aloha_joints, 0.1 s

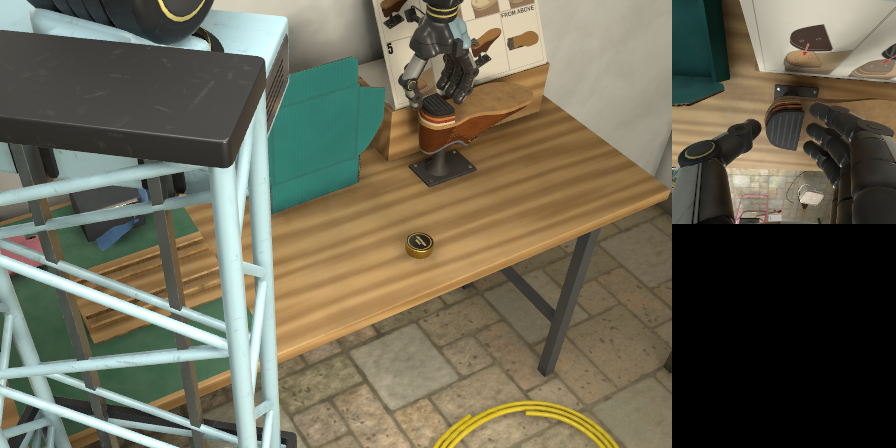R joints 15 86 -7 55 11 38 26, 851 -274 206, 3 -2 -100, 64 -76 3, 62, tips 0 -43 176, 30 42 178, 0 42 178, -30 41 178. Torso joints 954. Base. Camera -554 -277 1095, 74 10 -67, 16 -99 2
[0.269, 1.495, -0.126, 0.959, 0.184, 0.664, 0.449, 0.41, 0.000, -0.043, 0.176, 0.030, 0.042, 0.178, 0.000, 0.042, 0.178, -0.030, 0.041, 0.178, 0.954, 0.000, 0.000, 0.000]

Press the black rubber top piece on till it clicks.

[0.269, 1.481, -0.127, 0.971, 0.183, 0.668, 0.448, 0.40, 0.000, -0.043, 0.176, 0.030, 0.042, 0.178, 0.000, 0.041, 0.178, -0.030, 0.041, 0.178, 0.954, 0.000, 0.000, 0.000]
